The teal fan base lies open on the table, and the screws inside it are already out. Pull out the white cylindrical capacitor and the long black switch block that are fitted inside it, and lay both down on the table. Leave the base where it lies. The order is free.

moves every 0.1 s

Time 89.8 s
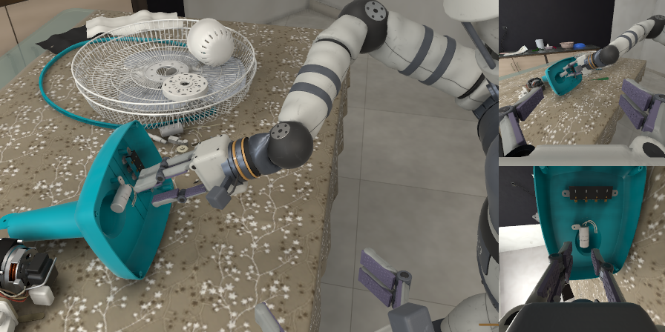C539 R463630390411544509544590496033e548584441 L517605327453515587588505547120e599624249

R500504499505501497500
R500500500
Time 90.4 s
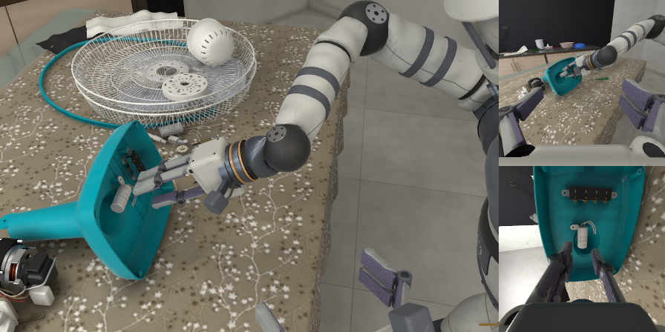C539 R462631390411545510545589497033e548584439 L517605327453514587588505546120e599624249

R484509503
R479511504
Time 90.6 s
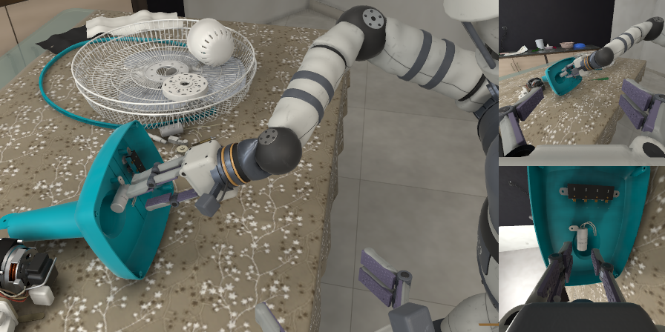C539 R458632391412546510546589497033e547585438 L517605327453515587588505547120e599624249

R478511504
R479511504
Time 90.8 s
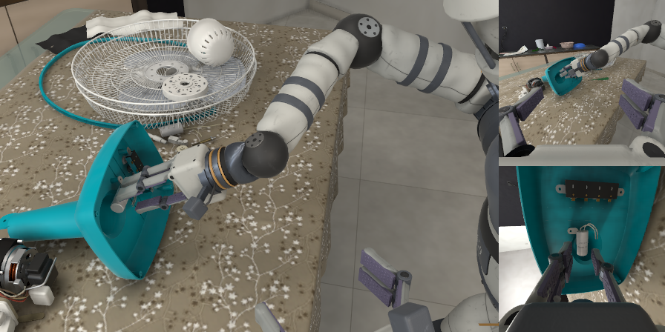C539 R455634391412546510546589497033e545588436 L517605327453515587588505547120e599624249

R483508503
R487507502
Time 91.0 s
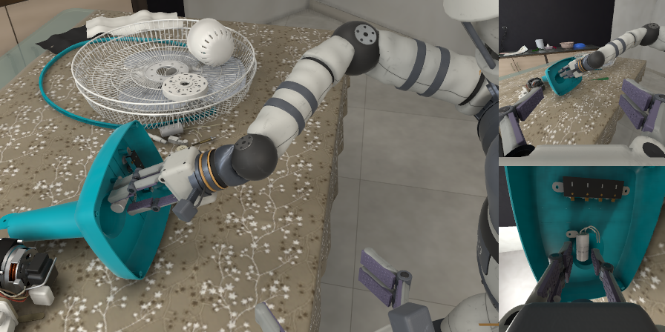C539 R450636392412546510546589497033e545591435 L517605327453515587588505547120e599624249

R491504501
R494503501
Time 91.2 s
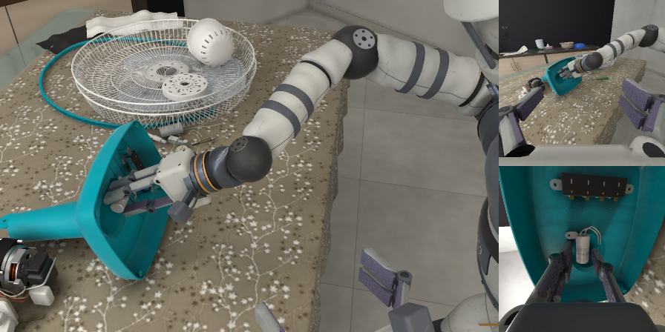C539 R449637392412546510546589497033e544592434 L517605327453515587588505547120e599624249

hold
hold
R500500500
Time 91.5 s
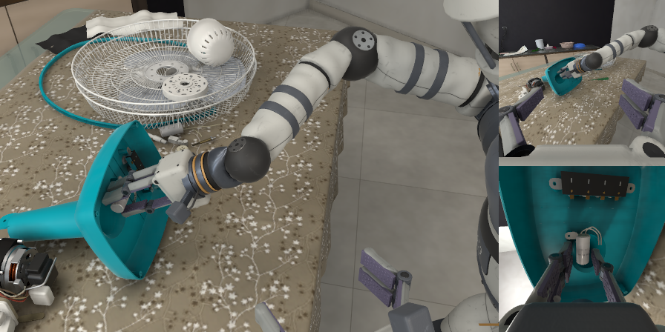C539 R448637392411545510545589497033e544593434 L517605327453515587588505546120e599624249

R500500500500500500482
hold
hold
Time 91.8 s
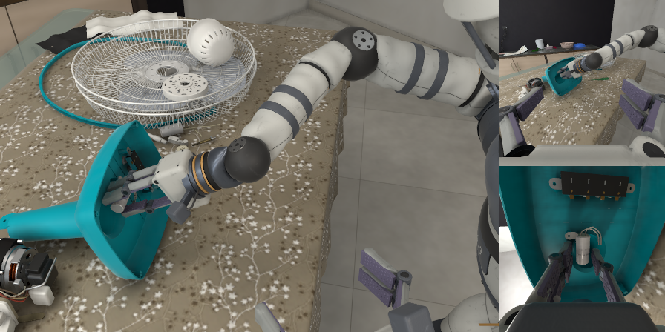C539 R448637392412545510545589497033e544593434 L517605327453515587588505546120e599624249

hold
hold
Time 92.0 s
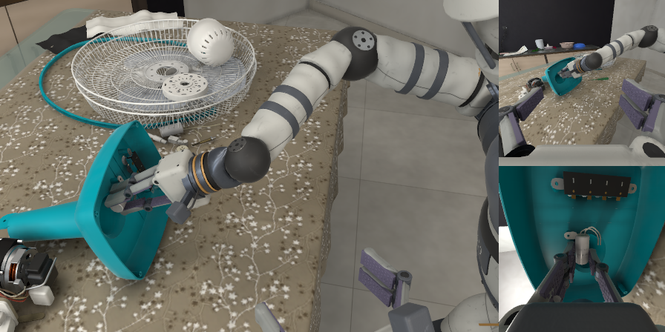C539 R448637392412545510545589497021e544593434 L517605327453514587588505546120e599624249

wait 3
R502500500
R504499500
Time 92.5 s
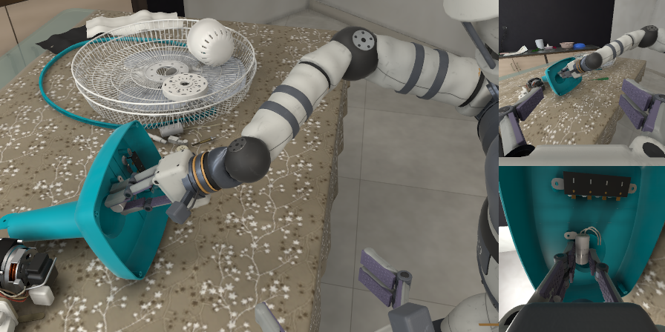C539 R449637392412546510545589497021e544593434 L517605327453515587588505546120e599624249

R510497499
R516495498
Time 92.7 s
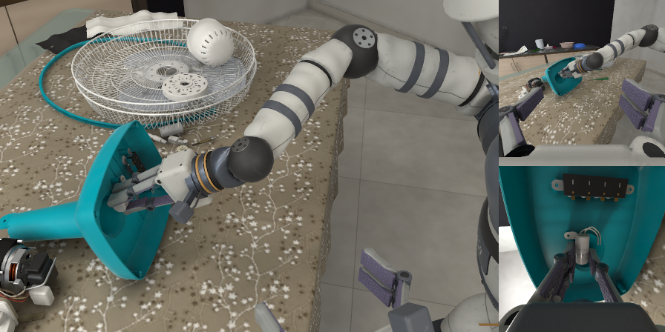C539 R450637392411545510545589497021e544592435 L517605327453514587588505546120e599624249

R521493498
R523493497
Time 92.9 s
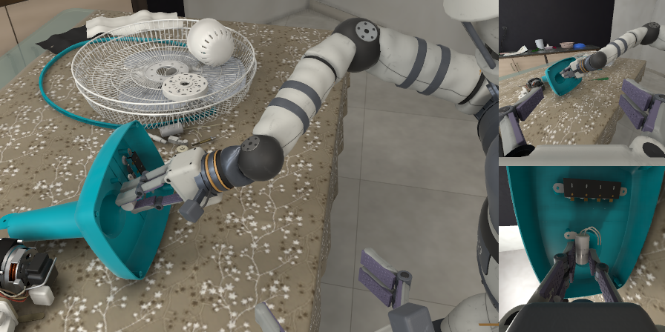C539 R454636392411545510545589497021e545589437 L517605327453514587588505546120e599624249

R519494498
R513496498
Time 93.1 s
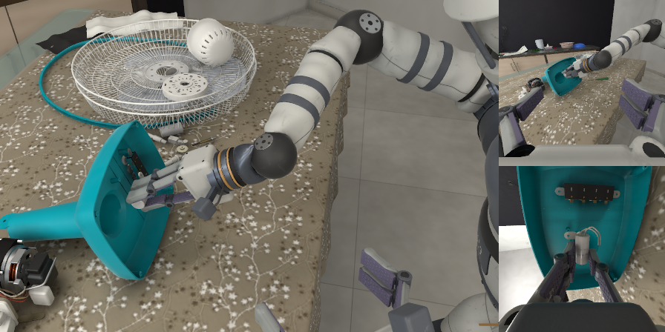C539 R458635391411545510545589497021e546587438 L517605327453514587588505546120e599624249

R507498499
hold
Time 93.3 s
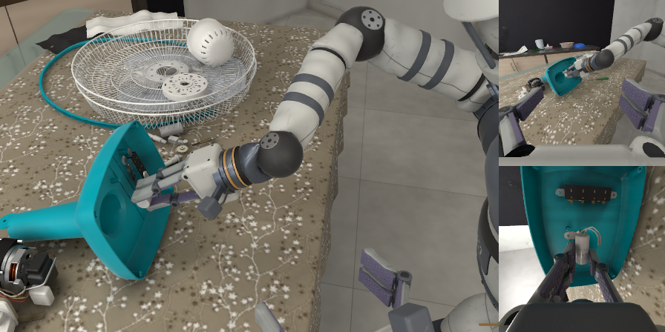C539 R460634391411545510545589497021e547586438 L517605327453514587588505546120e599624249

hold
hold
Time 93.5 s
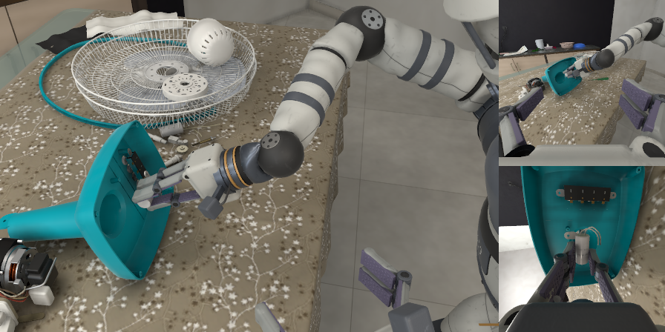C539 R460634391412546510545589497021e547586438 L517605327453514587588505546120e599624249

R504502495500498496500
R510505489501495492500
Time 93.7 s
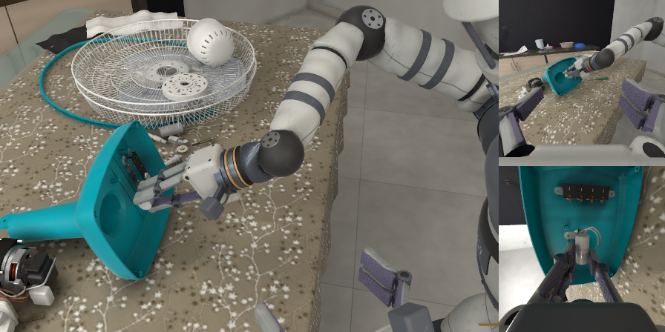C539 R461634390413548509548588498021e547586438 L517605327453515587588505546120e599624249

R518510481502491485500
R524515475503488479500
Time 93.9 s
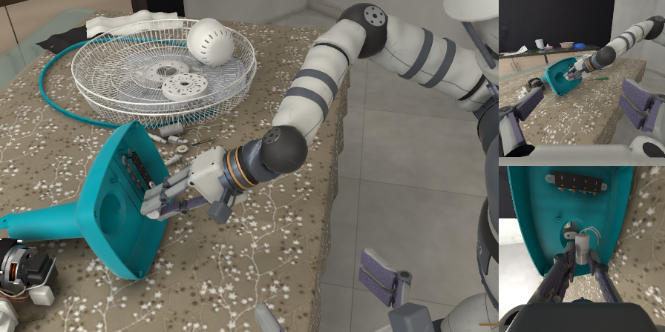C539 R465637386418557504557582503021e547585438 L517605327453514587588505546120e599624249

R526519471503485475500
R526522471503484473500
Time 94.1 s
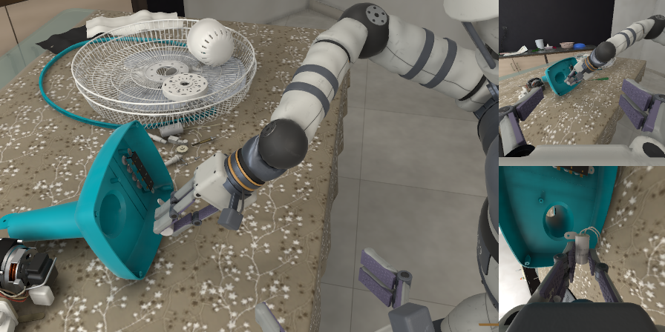C539 R470640380429570498570571511021e547584437 L517605327453514587588505546120e599624249

R525527473503483472500
R523530476503484472500
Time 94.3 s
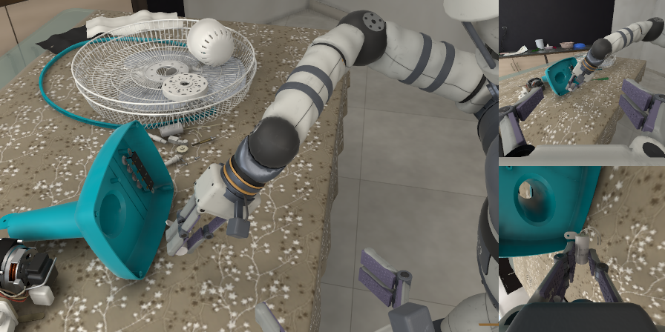C539 R474644376440580494578560519021e546586435 L517605327453515587588505546120e599624249

R519531481502485475500
R515530485502487478500
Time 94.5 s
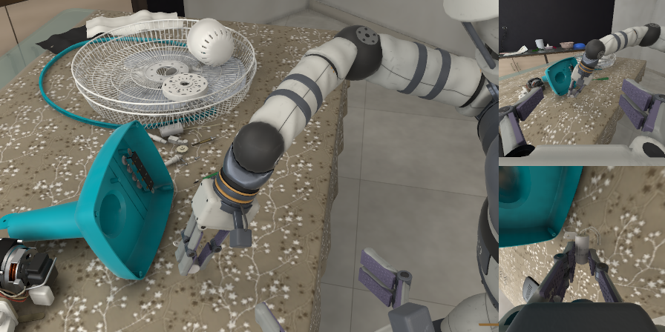C539 R479652372460591489586541530021e544591431 L517605327453515587588505547120e599624249

R510526490501491485500
R506519494501495491500
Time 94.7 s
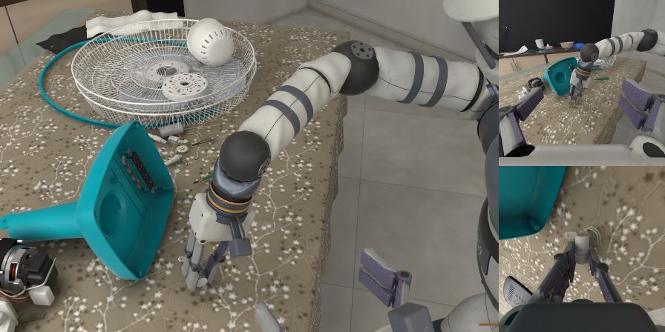C539 R480657370470594488588533536021e543596428 L517605327453515587588505547120e599624249

R502511498
R501506500500499499510
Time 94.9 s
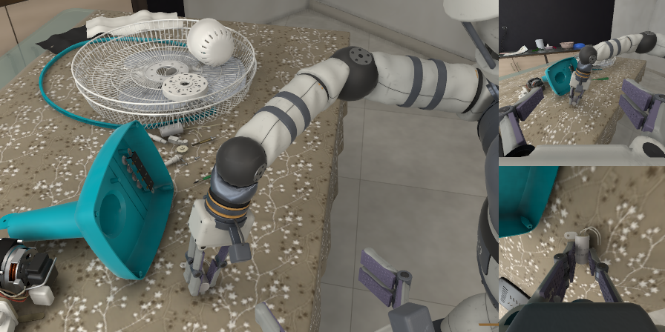C539 R481659370472595488588531537021e542598426 L517605327453515587588505547120e599624249

R500503500500500500509
hold
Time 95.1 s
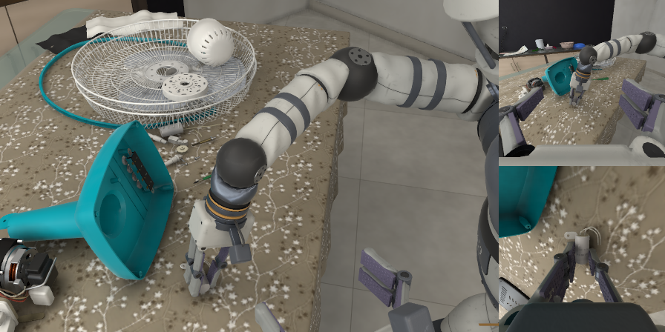C539 R481659369472595488588531537021e542598426 L517605327453515587588505546120e599624249

hold
hold
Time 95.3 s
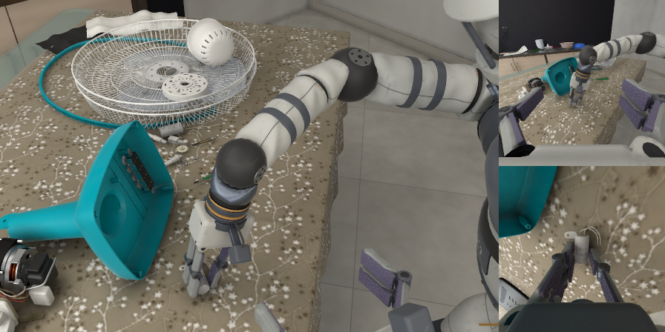C539 R481659369472595488588531537030e542598426 L517605327453515587588505546120e599624249

hold
R500500500
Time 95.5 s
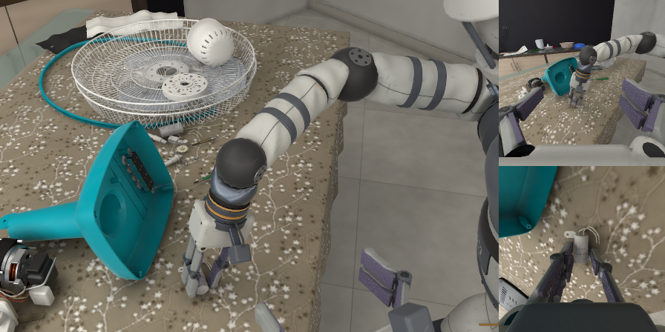C539 R481659369472595488588531537030e542598426 L517605327453515587588505546120e599624249

hold
hold
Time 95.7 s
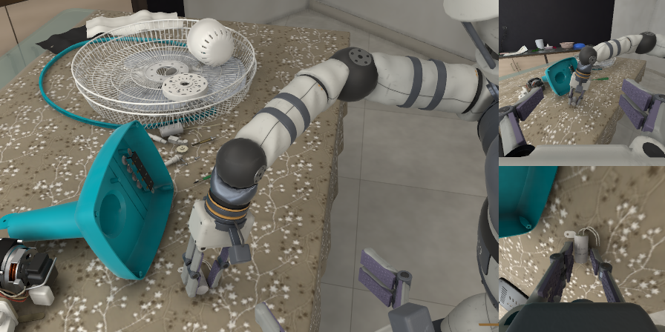C539 R481659369472595488588531537030e542598426 L517605327453514587588505546120e599624249

hold
R501497500
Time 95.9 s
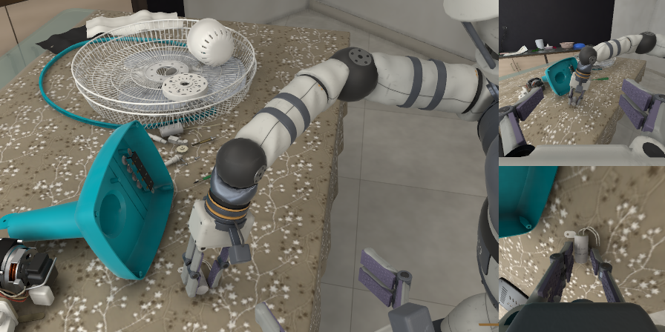C539 R481659369472595488588531537030e542598426 L517605327453515587588505546120e599624249

R502492501500499500506
R505481503501499501500
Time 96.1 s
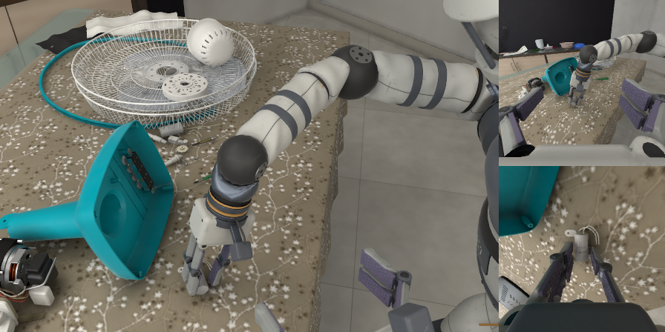C539 R481657370472595488588531537030e542598427 L517605327453514587588505546120e599624249

R507472506502497502500
R510462511504492504500
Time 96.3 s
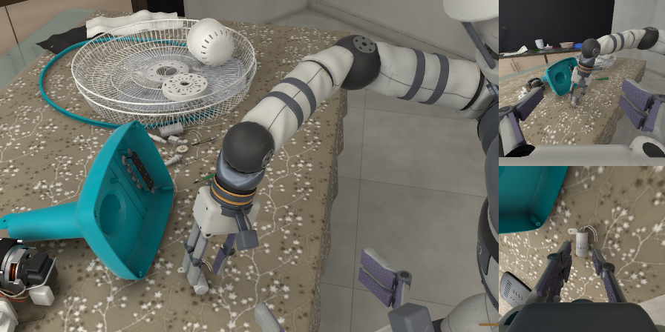C539 R483651371470595489586532540036e543594429 L517605327453514587588505546120e599624249

R511456516506485506500
R509453523510479510500
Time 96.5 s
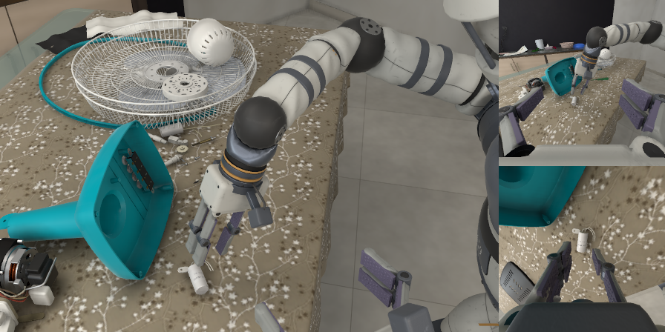C539 R485642374466593489579534551036e545588433 L517605327453514587588505546120e599624249

R506455528513474513500
R500459533517472516500
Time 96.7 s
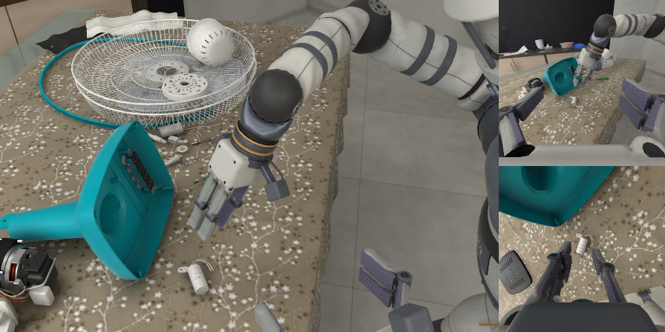C539 R486633380458590491564536567036e548583439 L517605327453514587588505546120e599624249

R494466536519473518500
R486477539520475519500
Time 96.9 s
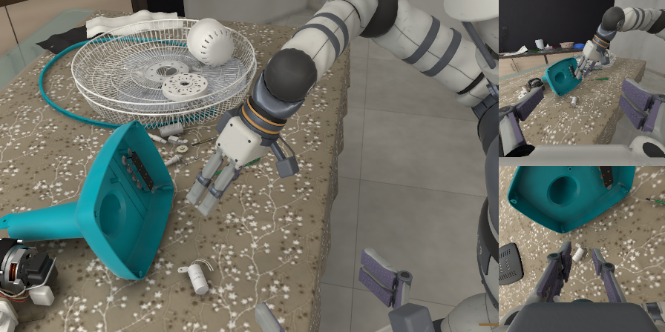C539 R485626388448585494546534582036e552579445 L517605327453514587588505546120e599624249

R480486540521478520500
R474497542522482520500
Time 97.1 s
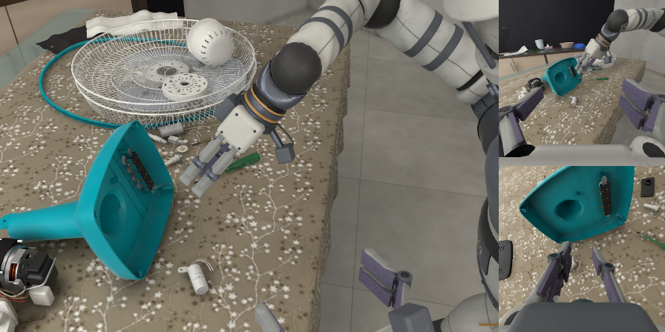C539 R480624396437578497529526592036e554577451 L517605327453514587588505546120e599624249

R471506542522486520500
R468514541522490519500
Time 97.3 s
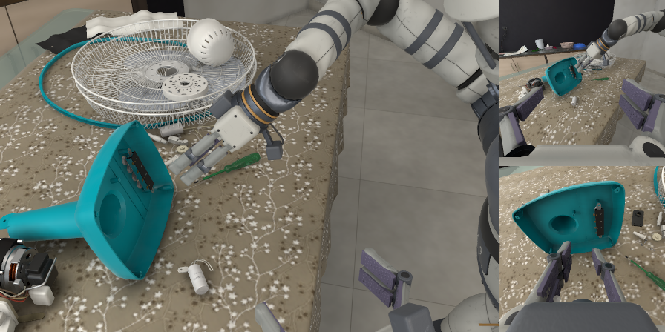C539 R474626404427568502517515597036e556578456 L517605327453514587588505546120e599624249

R470517537520493517500
R477516528515496512500
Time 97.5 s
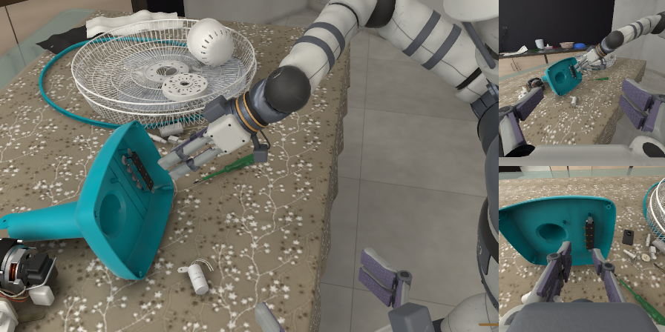C539 R468630411420560507512504599036e556580458 L517605327453514587588505546120e599624249

R484512519510498508500
R492506509505499505500
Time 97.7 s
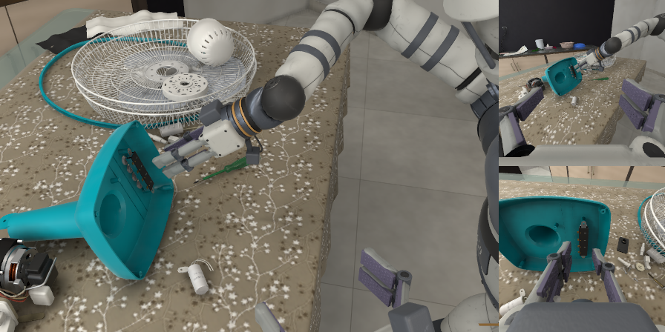C539 R465632414417555509510498599036e555581459 L517605327453515587588505546120e599624249

R497503504
hold
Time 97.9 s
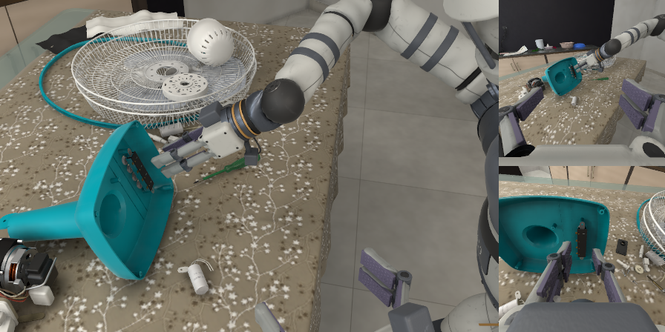C539 R465632415417554510510498599036e555582459 L517605327453515587588505546120e599624249

hold
hold
R495503500
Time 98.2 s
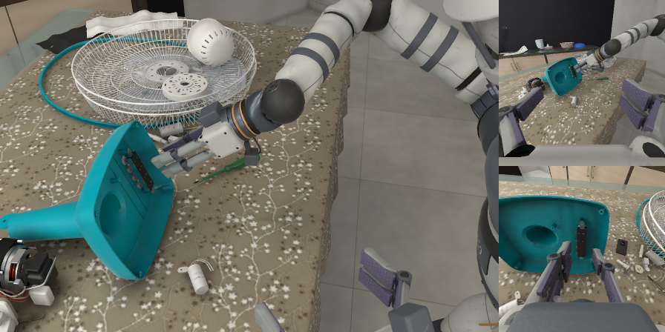C539 R465632415417554510510498599036e555582459 L517605327453515587588505546120e599624249

R489507501e494509497
R482513502500501500500e490514493
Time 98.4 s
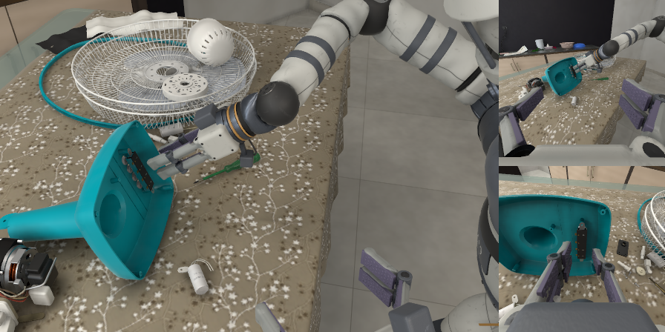C539 R462634415417554510510498599036e554583458 L517605327453515587588505546120e599624249

R478516502e488516490
R477515502e490514490
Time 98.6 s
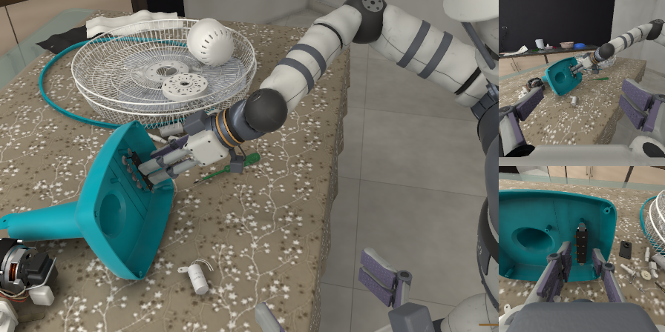C539 R458637415417555511511498599036e552587456 L517605327453515587588505547120e599624249

R481512502e490513490
R487510502
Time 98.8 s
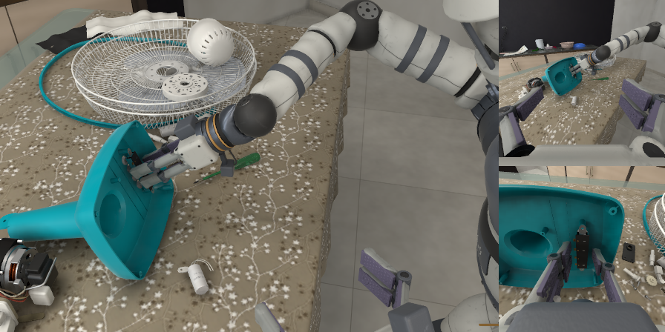C539 R454639416417555511511498599036e550589454 L517605327453515587588505547120e599624249

R492506501
hold
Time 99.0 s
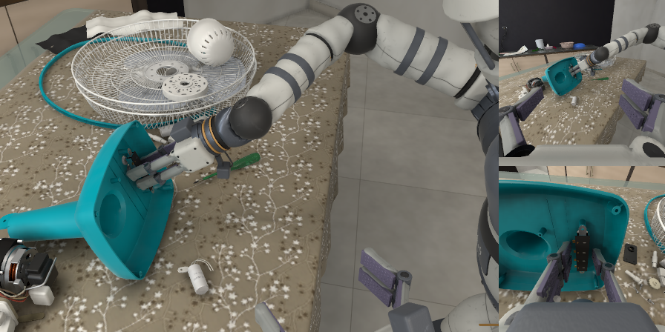C539 R453640416417554511511498599036e549590454 L517605327453515587588505547120e599624249

hold
hold
R500500501500500500478
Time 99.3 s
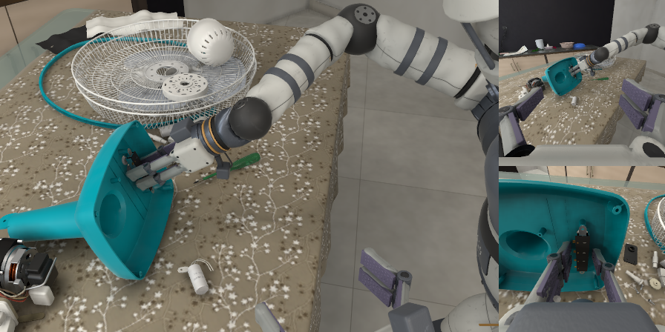C539 R453640416417554510511498599036e549591453 L517605327453515587588505546120e599624249

hold
hold
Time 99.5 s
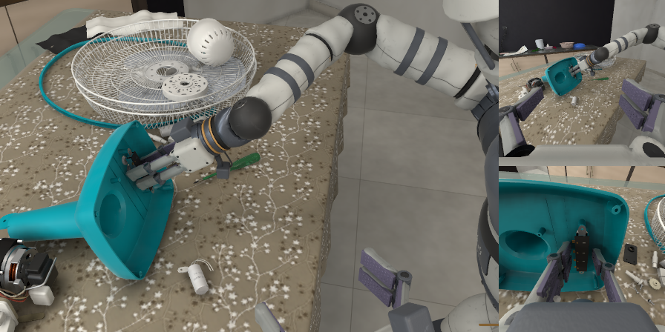C539 R453640416417554510511498599036e549591454 L517605327453515587588505546120e599624249

hold
hold
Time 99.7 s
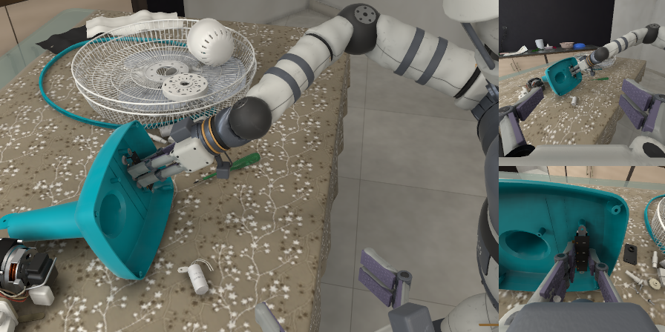C539 R453640416417554510511498599020e549591454 L517605327453514587588505546120e599624249

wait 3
R500499499
R501498499
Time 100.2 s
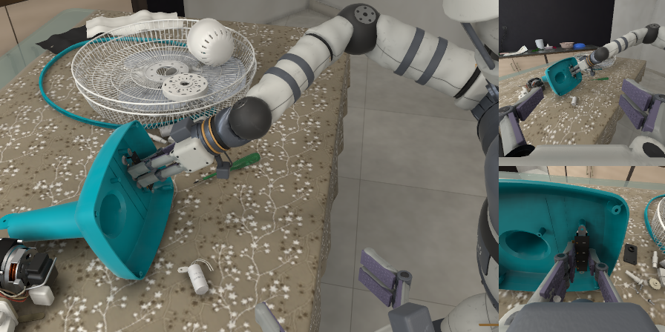C539 R453640416417554510511498599020e549591454 L517605327453515587588505546120e599624249

R505497499
R509496499
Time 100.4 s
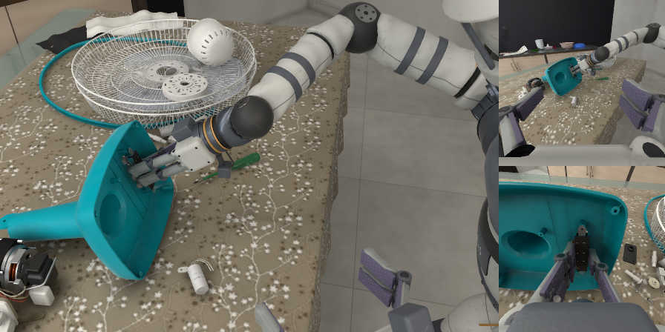C539 R454640416417554510511498599020e549590454 L517605327453514587588505546120e599624249

R516494499
R522492498
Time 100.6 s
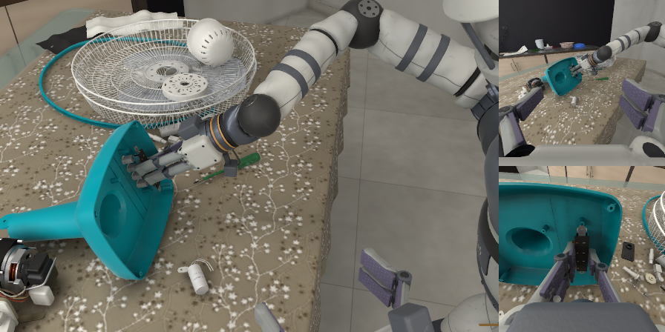C539 R457638416417554510511498599020e550589455 L517605327453514587588505546120e599624249

R528491496
R530491496
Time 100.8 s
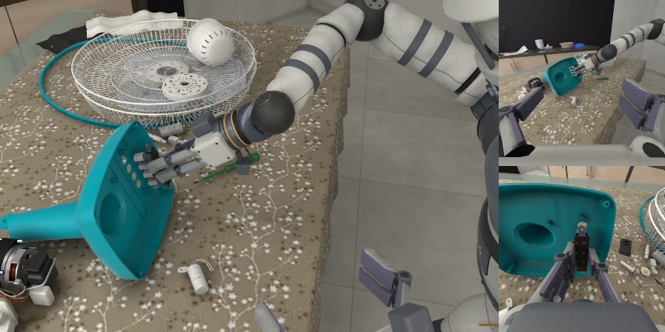C539 R463636415416554510511498599020e552586457 L517605327453514587588505546120e599624249

R526493497
R518495498
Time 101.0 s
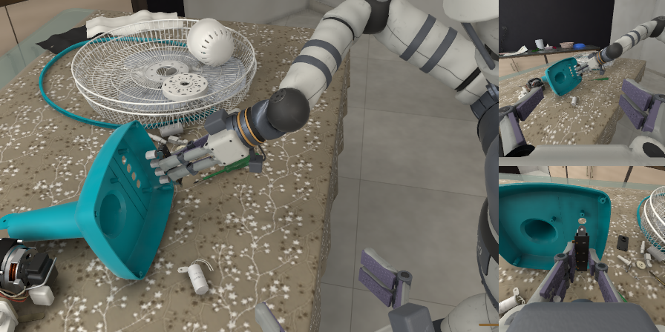C539 R468635414416554510511498599020e555583459 L517605327453514587588505546120e599624249

R509498499
hold
